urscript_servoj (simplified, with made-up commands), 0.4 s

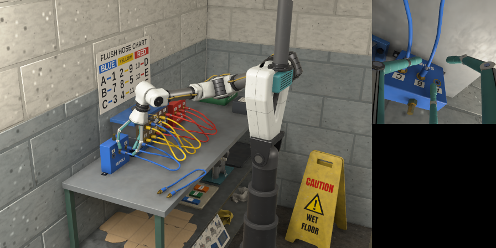R joints 63 16 -77 90 54 -81 -25, 639 68 113, 23 15 -96, -12 98 13, 65, tips 0 -36 199, 31 18 199, -39 21 200. Torso joints 498. Base. Camera -618 1538 1027, 50 -78 -38, -84 -55 1
servoj([1.0951, 0.2780, -1.3502, 1.5784, 0.9366, -1.4198, -0.4357])
rq_move(160)
set_thumb([0.000, -0.036, 0.199])
set_index([0.031, 0.018, 0.199])
set_middle([-0.039, 0.021, 0.200])
set_torso([0.498])
set_base([0.000, 0.000, 0.0000])

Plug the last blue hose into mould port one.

servoj([1.0956, 0.3671, -1.4047, 1.8373, 1.0288, -1.4213, -0.7891])
rq_move(169)
set_middle([-0.031, 0.018, 0.199])
